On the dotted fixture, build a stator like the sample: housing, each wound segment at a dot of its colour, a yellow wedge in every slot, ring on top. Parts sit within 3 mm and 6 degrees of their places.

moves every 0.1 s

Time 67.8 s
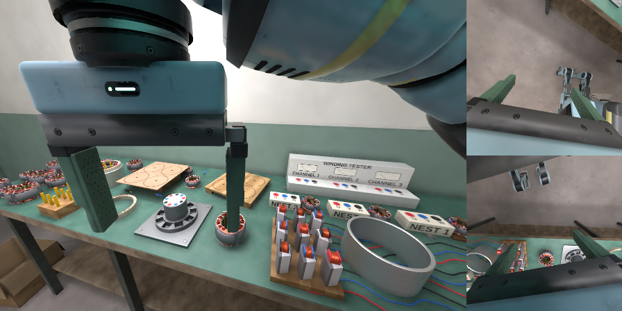C519 R487529280501600500400501499110e558502278 L393521260500600499600500501110e384494188 E500520

hold
R500497500e498503503 L500497500e495501502
R500490499e494505507 L500490499e488501505
R500483499e491501508 L500483499e486496506
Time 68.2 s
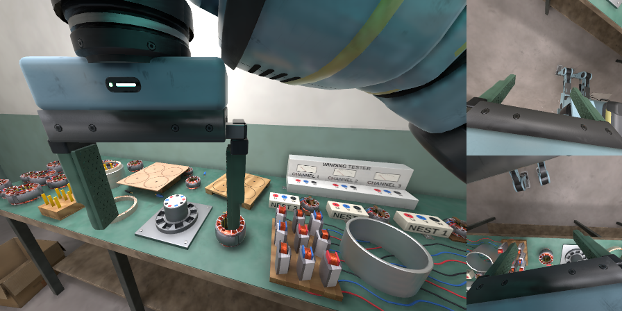C519 R487528281500600501400500499110e557506280 L393520260500600500600500501110e381496190 E500520

R500477499e491493504 L500477499e488490507
R500474499e495484499 L500475499e492486506
R500476500501500500500e497480496 L500476500500500500500e494485505
R500480500e499480496 L500480500e495485504
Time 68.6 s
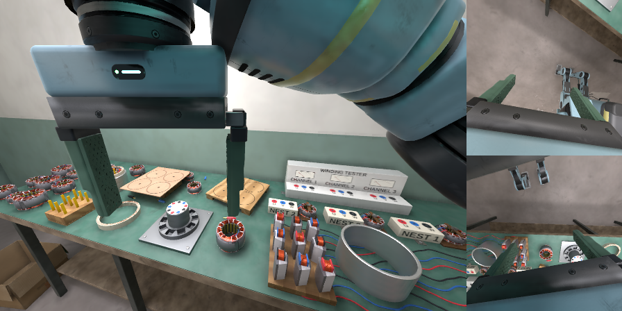C519 R487526283500600501400500500110e554509283 L393519262500600500600500501110e378500195 E500520

R500483501e500482497 L500483501e494486503
R500486501499500500500e501483499 L500485501e494486504
R500492501e502488500 L500491502e493491504
R500499501 Le495498504
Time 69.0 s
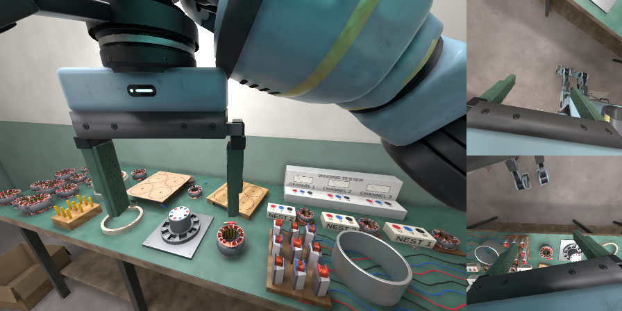C519 R487529285501600501400501500110e555510284 L393521265500600500600501501110e375502199 E500520

R500501501
hold
hold
hold
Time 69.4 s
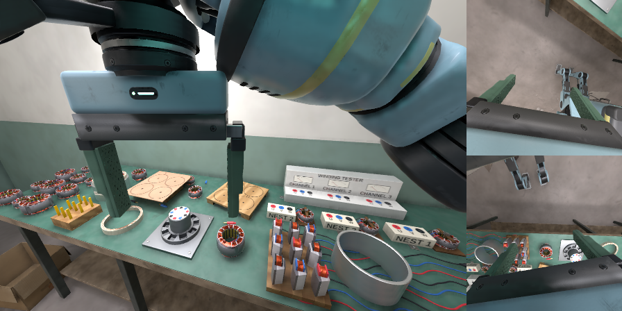C519 R487529285501600501400501500110e555510284 L393521265500600500600500501110e374502199 E500520

L500500500 E492506
E474520
E459532
E459532
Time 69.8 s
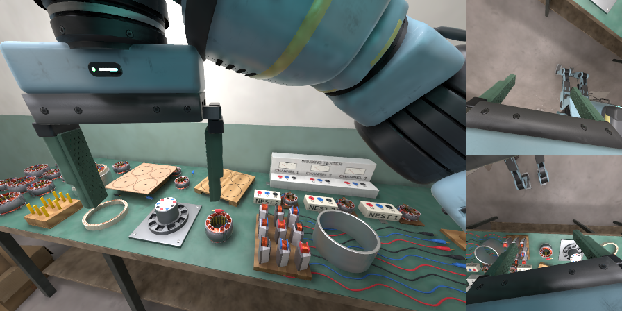C524 R481527284500600501401501488110e548508290 L390519253500600500599500512110e378500185 E494525

hold
hold
hold
hold
hold
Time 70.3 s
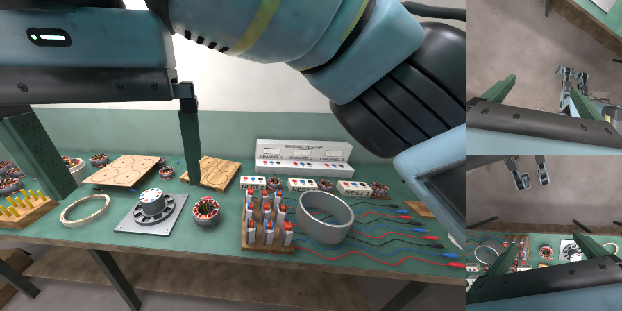C527 R477526282500600501402501482110e544506293 L388518246500600500598500519110e381499177 E490528

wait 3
B501503499
B503506498
B504510497
B506513495
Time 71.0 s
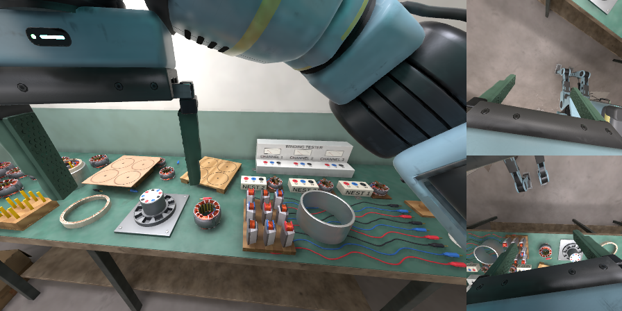C527 R477526282500600501402500482110e544506293 L388518246499600500598501519110e381499177 E490528

B507516494
B509519493
B510522492
B511525491
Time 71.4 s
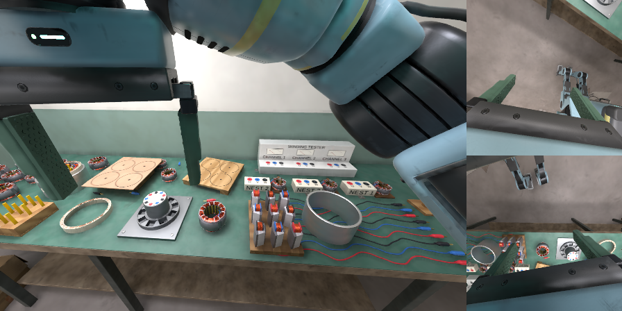C527 R477526282500600501402500482110e544506293 L388518246499600500598501519110e381499177 E490528

B512527491
B513529490
B514532489
B515534488
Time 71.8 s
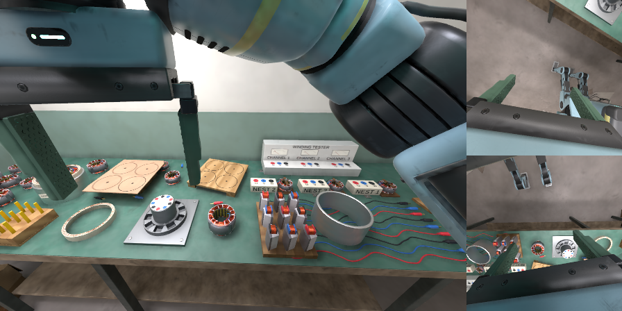C527 R477526282500600501402500482110e542506294 L388518246499600500598501519110e379499178 E490528

B516535487
B517536487
B517537487
B517538487
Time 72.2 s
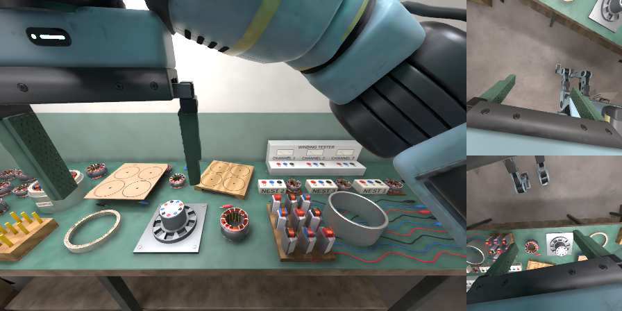C527 R477526282500600501402500482110e544506293 L388518246500600500598501519110e381499177 E490528

B517538486
B517538486
B517538487
B517538487
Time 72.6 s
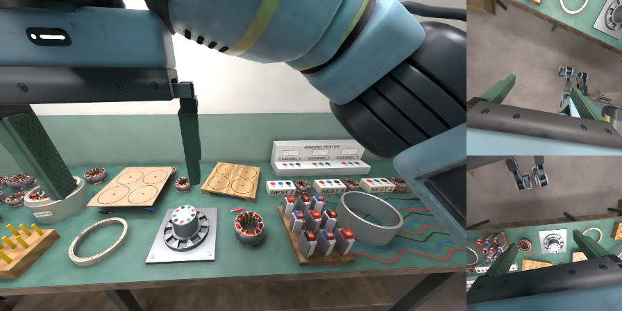C527 R477526282500600501402500482110e544506293 L388518246500600500598501519110e381499177 E490528

B517537487
B517536487
B516534488
B515532488
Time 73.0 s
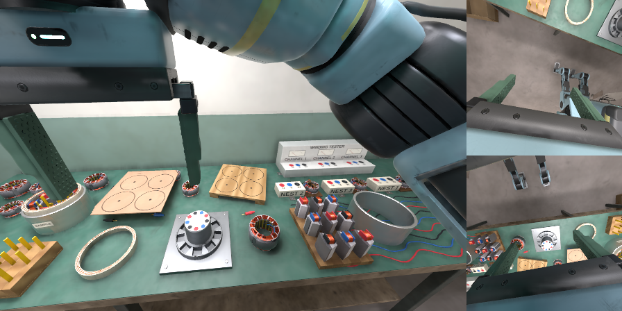C527 R477526282500600501402501482110e544506293 L388518246500600500598500519110e382499177 E490528

B514531489
B513529490
B512527491
B510524491
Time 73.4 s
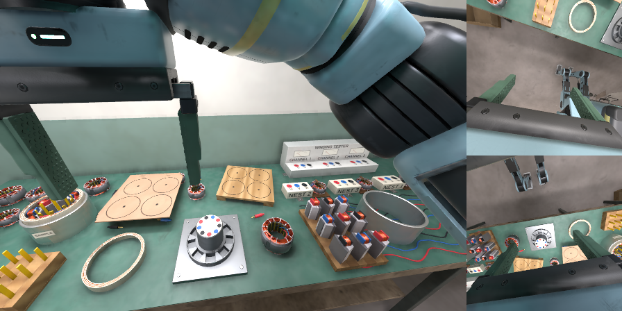C527 R477526282500600501402501482110e544506293 L388518246500600500598500519110e382499177 E490528

B509521492
B508518493
B507515495
B506512496
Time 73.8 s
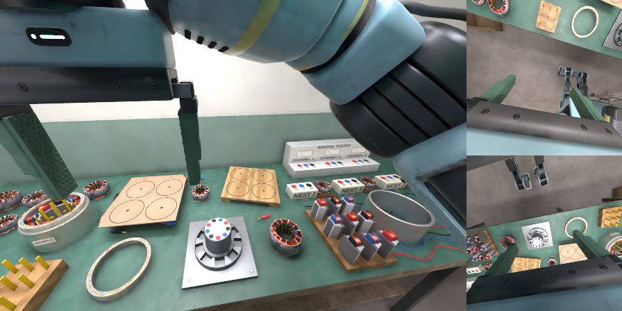C527 R477526282501600501402501482110e544506293 L388518246500600500598500519110e382499177 E490528

B504509497
B502505498
hold
hold
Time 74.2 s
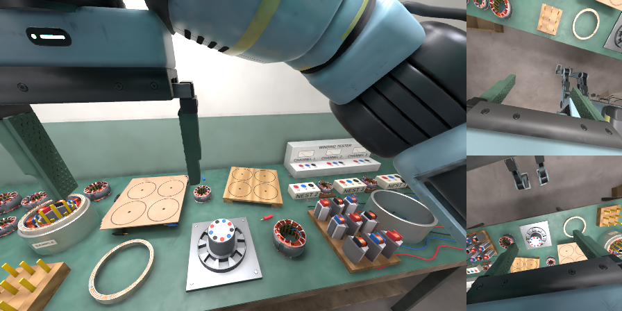C527 R477526282501600501402501482110e544506293 L388518246500600500598500519110e382499177 E490528

hold
hold
hold
R508503502500501500460e511496501
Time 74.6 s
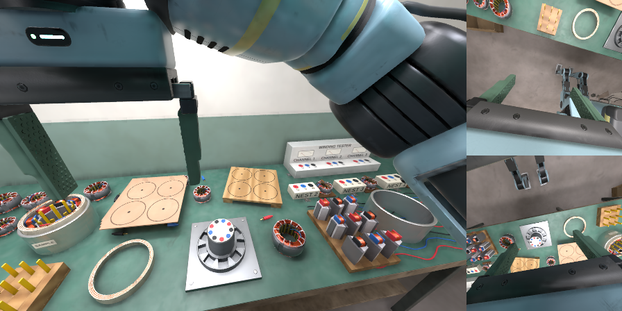C527 R477526282500600501402501482110e544506293 L388518246500600500598500519110e382499177 E490528

R518506506500503500460e525493502
R531509510500505500460e540491503
R542512513500507500460e549498506
R550515515500509500460e554508509
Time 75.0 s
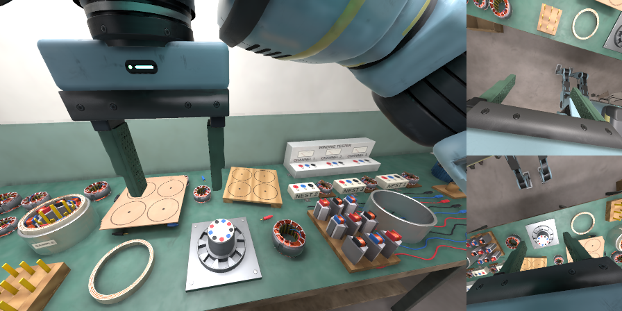C527 R490530286500600501401501489066e560504295 L388518246500600500598500519110e381499177 E490528

R554517517499509500464e556515509
R555517517499509500500e556517505
R556518517500509500500e556519500
R556518517500509500500e556517493
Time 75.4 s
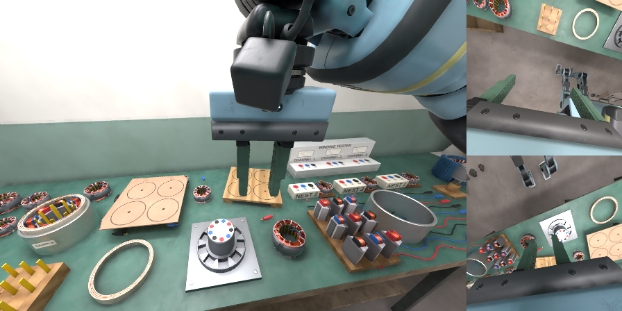C527 R514538294500600501400500503030e585511297 L388518246500600500598500519110e381499177 E490528

R556517517500510499500e556511485
R555516517500509499500e553513482
R555517517500509500500e550521482
R556518518500509500500e546525481
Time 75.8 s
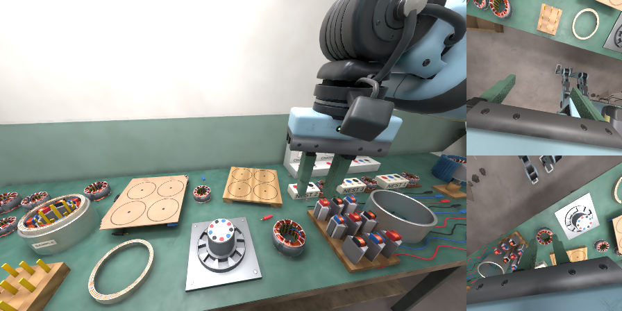C527 R538546301500600500401500517030e609519290 L388518246500600500598500519110e381499177 E490528

R556517518500509499500e544524477
R556518517500509499500e539523475
R556518517500510500500e536524473
R555517517500510500500e532522472
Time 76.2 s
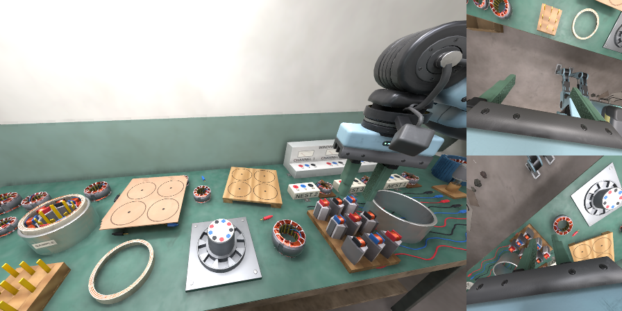C527 R563554309500600500405500531030e627530279 L388518246500600500598500519110e381499177 E490528

R556517517500509499500
R556518517500509499500
R555518517501509500500
R556518518501509500500
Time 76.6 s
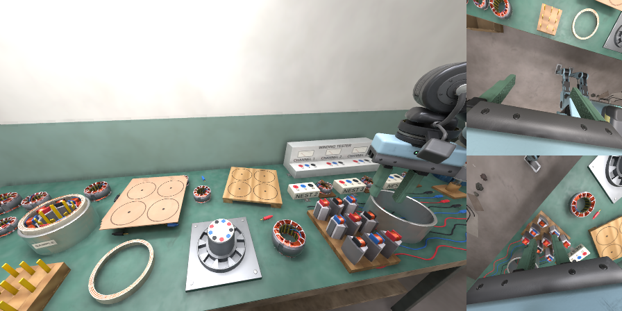C527 R587562316500600500410500544030e638539268 L388518246500600500598500519110e381499177 E490528

R556517518500510499500
R555517517500510499500
R555517517501509499500
R556518518501509500500
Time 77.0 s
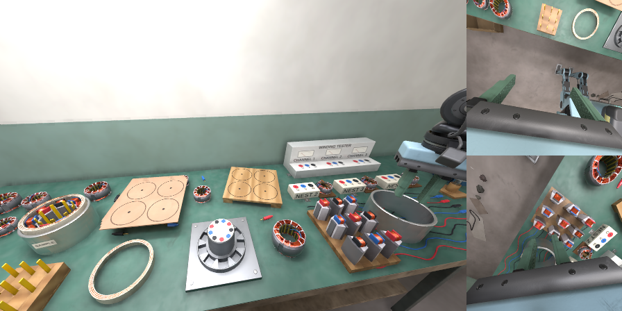C527 R612569324500600500418500557030e643544260 L388518246500600500598500519110e381499177 E490528

R555518518500509500500
R555518518500509499500
R555517518501509499500
R555517518501510499500e497498506 Le500500501
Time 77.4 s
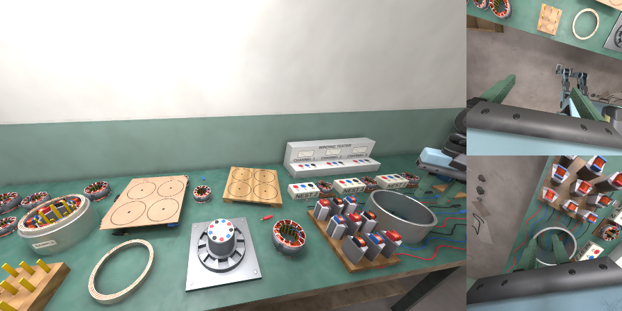C527 R637577331500600499426500568030e643546259 L388518246500600500598500519110e381499177 E490528

R553517517501509499500e495496511
R545516515501507499500
R535516513501506499500
R524517510501505499500
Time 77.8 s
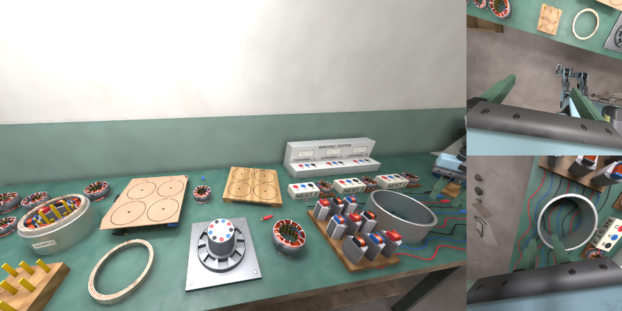C527 R657585337500600500435500576030e641545264 L388518246500600500598500519110e381499177 E490528

R515519507
R507520505500501500500
R501518503
R499512501
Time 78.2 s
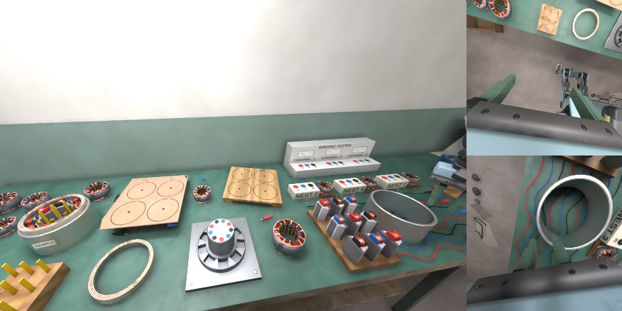C527 R661593339500600499437500578030e640547266 L388518246500600500598500519110e381499177 E490528

R500506500
hold
hold
hold
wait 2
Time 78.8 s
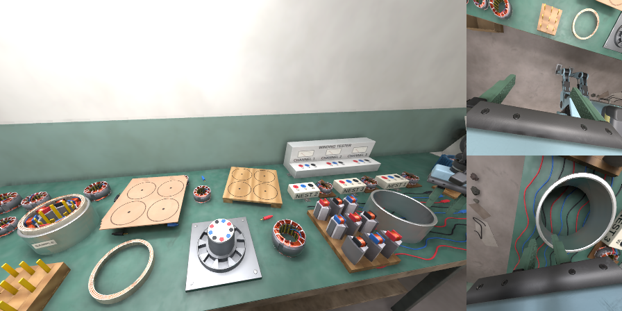C527 R661595339500600500437500578030e640547266 L388518246500600500598500519110e381499177 E490528

E491507
E467525
E437548
E415565
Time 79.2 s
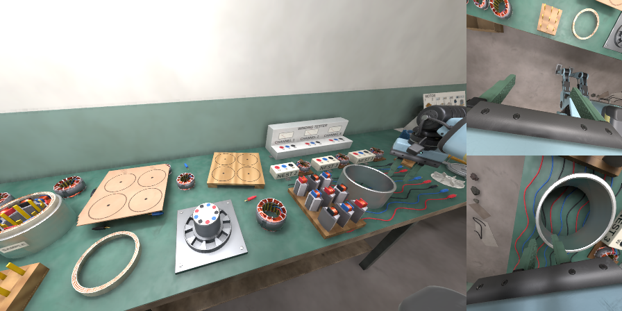C534 R641592364500600500425500567030e632544288 L387516228500600500594500534110e391496160 E481535

E412568
E432553
hold
hold
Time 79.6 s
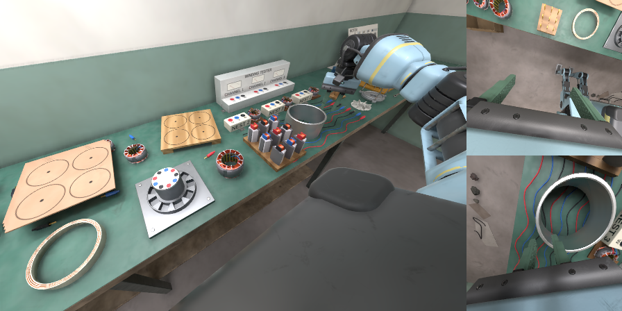C547 R599588399500600500410500544030e611540323 L392511199500600500581500559110e414492134 E465548

hold
hold
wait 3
R500505494
R500510488
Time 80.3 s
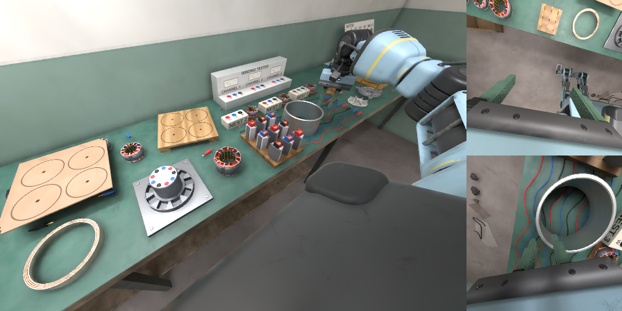C547 R597588399500600500410500543030e611540324 L392511198500600500580500560110e415492133 E464548

R500518488
R500525491
R500529495
R500530499
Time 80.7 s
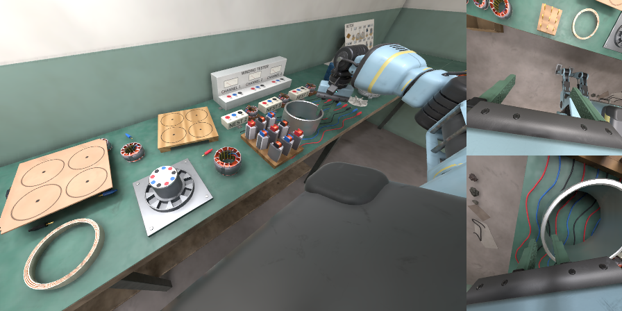C547 R597598395500600500410500543030e615543320 L392511198500600500580500560110e415492133 E464548

R500526500
R500520500501500500500
R500515500
R501511500500500500470
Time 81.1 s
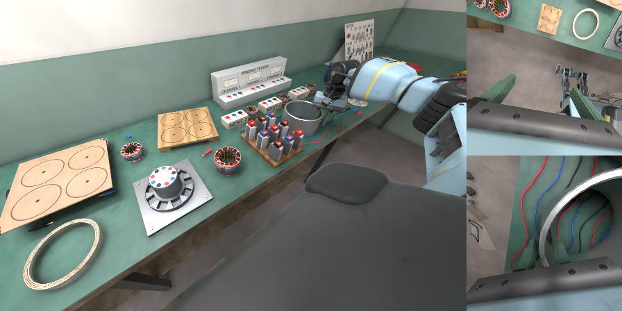C547 R597608395500600501410500543030e615545320 L392511198500600500580500560110e415492133 E464548

R500506500
hold
hold
hold
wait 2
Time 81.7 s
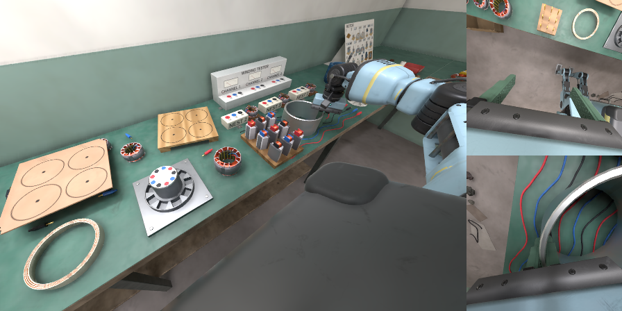C547 R597609395500600500409500542008e615545321 L392511198500600500580500560110e415492133 E464548

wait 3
R500498500
R500492500
R500482500
R498468501501500502500
R498453500
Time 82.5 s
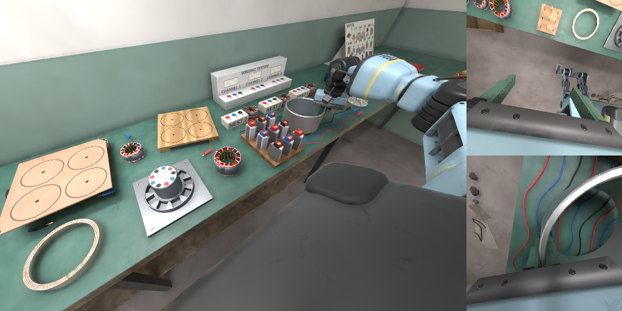C547 R597603395502600499410502543008e615544320 L392511198500600499580501560110e415492133 E464548

R499443500
R496441498
R480454489501498502500
R463470479501496502500
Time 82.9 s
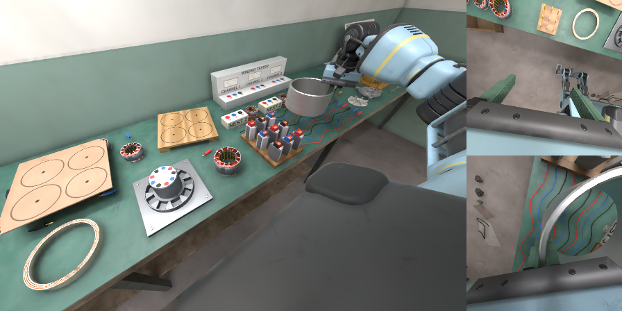C547 R594581393502600500409501542008e615540320 L392511198500600499580501560110e415492133 E464548

R452484472501494502500e507497495
R448493469500494503500e505498496
R446498468500493503500e502498499 Le500501500
R445499468500493503500e498499502
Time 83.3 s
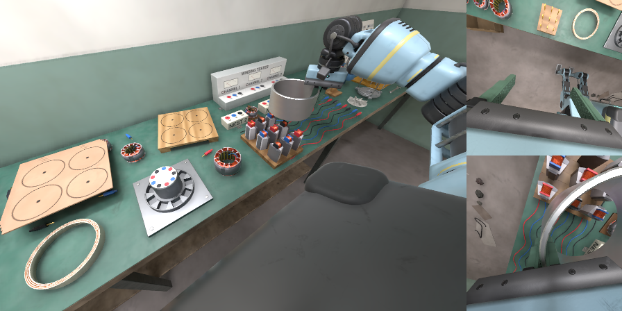C547 R573578380502600500406502533008e616540319 L392512198500600499580501560110e415492133 E464548

R444497467500494503500e494498505
R445497467500494503500e490497508
R445498467500493503500e486497511
R445498467500493503500e481496513
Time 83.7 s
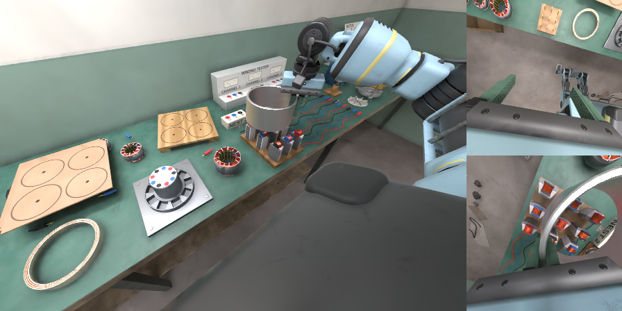C547 R550578366502600500403502524008e611538323 L392511198500600499580501560110e415492133 E464548

R445497467500493503500e477494515
R446497468500494503500e474494516
R446497467500494503500e469495517
R446498467500493502500e465495517
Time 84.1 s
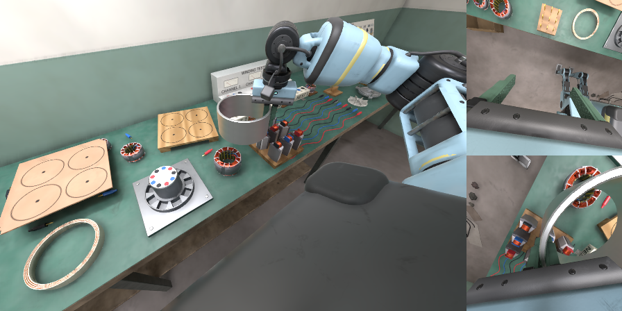C547 R527578352502600500401502515008e599536331 L392511198500600499580501560110e415492133 E464548

R446497468500493502500e462494516
R446497468500494503500e458493514
R447497468500494503500e457491511
R447497468500493503500e453492509
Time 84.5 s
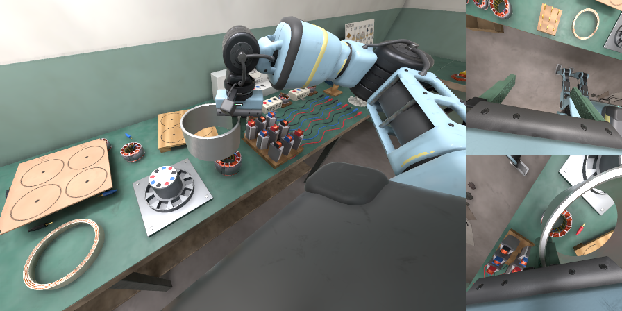C547 R504578338502600500400502505008e579532337 L392511198500600499580501560110e415492133 E464548

R447497468500493503500e451494506
R447498468500494503500e451496503
R450500470500494503500e451499500
R455502473500494503500e457498496
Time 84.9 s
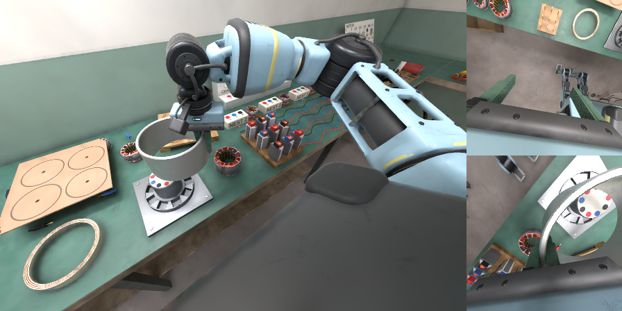C547 R481579324502600500400502496008e555531339 L392511198500600499580501560110e415492133 E464548

R469512481
R483522489500498502500
R493529497
R498531500
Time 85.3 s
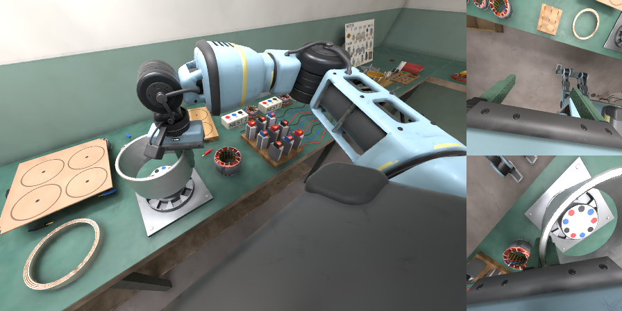C547 R471588318502600501400502492008e544534338 L392511198500600500580500560110e415492133 E464548

R500527501
R500520500
R500511500
R500504500
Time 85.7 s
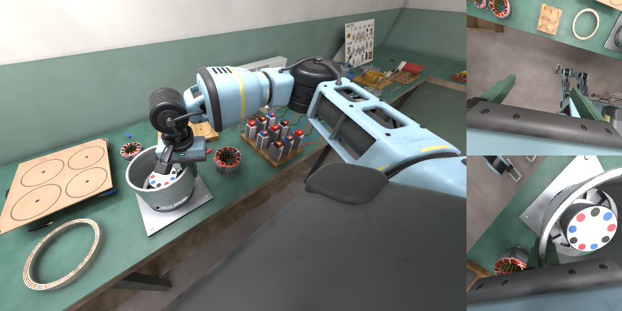C547 R471598318502600500400502492008e544540338 L392511198500600500580500560110e415492133 E464548

hold
R500498500500500503500
R500497500500500504500
hold
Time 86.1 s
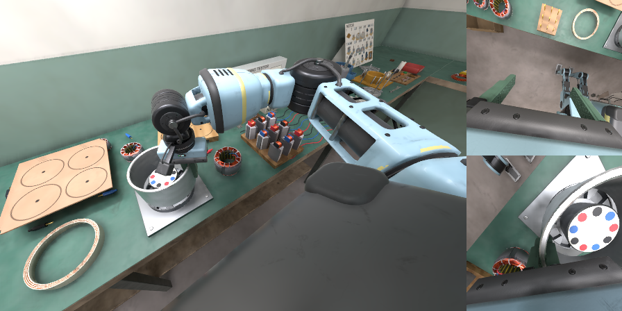C547 R472599319501600501400501492008e545540338 L392511198500600500580500560110e415492133 E464548

hold
hold
R499497499499500503500
hold
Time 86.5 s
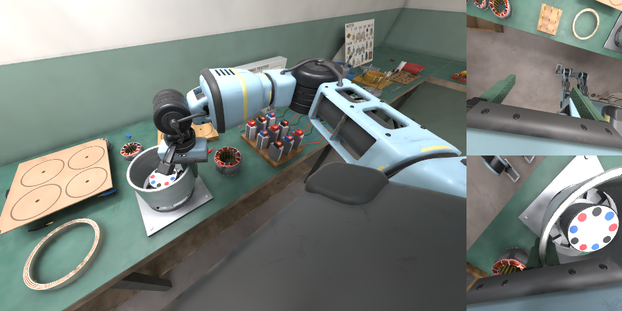C547 R472599318500600500400500492008e546540339 L392511198500600500580500560110e415492133 E464548

hold
R499498499
R499499497
R499500496
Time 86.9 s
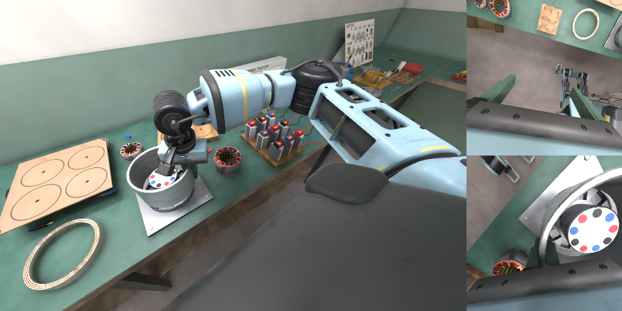C547 R472599318500600500400500492008e546541339 L392511198500600500580500560110e415492133 E464548

R499500496
R499500496500500503500
R499500495
R500501496
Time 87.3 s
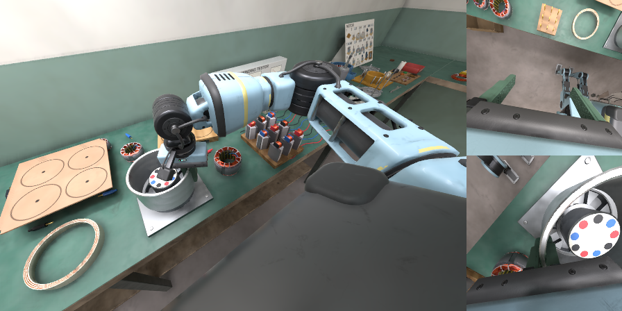C547 R471601316499600500400499492008e545541339 L392511198500600499580500560110e415492133 E464548

R500501497
R500502499
R499502499
R499502500
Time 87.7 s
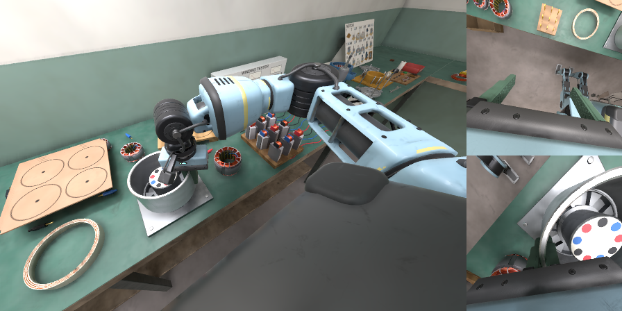C547 R472602315499600500400499492008e545542338 L392511198500600499580500560110e415492133 E464548

R499502500
R499504499
R499503499
R499502500
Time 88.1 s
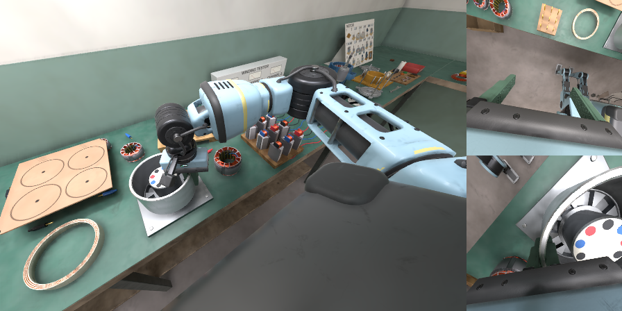C547 R472605315500600500400500492008e545544338 L392511198500600499580500560110e415492133 E464548

R499502500
R499502500
R499502499
R499501499
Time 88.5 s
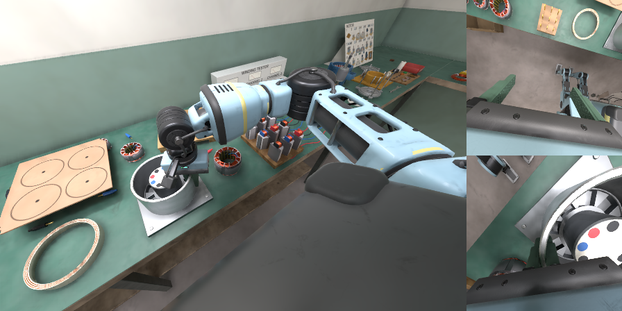C547 R471606316499600501400499492008e545545339 L392511198500600500580500560110e415492133 E464548

Re499498500
hold
hold
R500498500
hold
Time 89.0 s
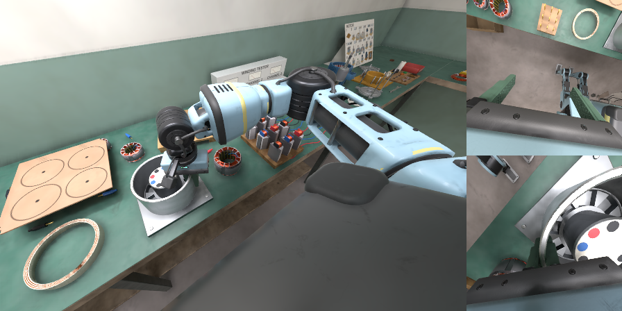C547 R471606316500600500400500492008e545544339 L392511198500600500580500560110e415492133 E464548

hold
R500498500500500502500
R500497500
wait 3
R499500499500500500514
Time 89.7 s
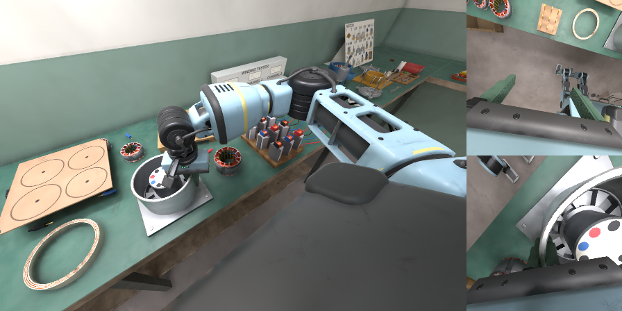C547 R472606316500600500400500492008e545544338 L392511198500600500580500560110e415492133 E464548

hold
R501501500
hold
hold
